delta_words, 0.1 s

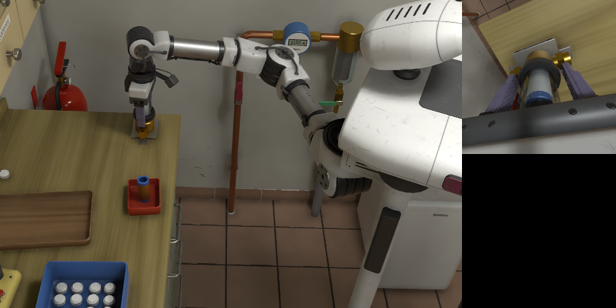R -187 1082 1322, 0 100 1, -12 1 -99, 70. Base. Camera 1142, 3 68 73, 100 -4 0

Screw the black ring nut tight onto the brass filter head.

R right 0 tipaway 0 close 40 B500500500
